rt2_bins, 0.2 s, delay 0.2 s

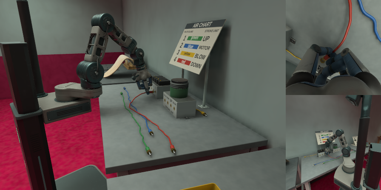R 530 -160 48, 21 -12 -97, 50 87 0, 0, tips 0 -16 156, -15 0 128, 0 -1 148, 23 0 97. Base. Camera -270 -1094 420, 60 74 -31, 77 -63 -1

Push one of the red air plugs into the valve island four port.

0 129 127 128 128 128 128 255 128 128 128 128 128 128 128 128 128 128 128 128 128 128 128
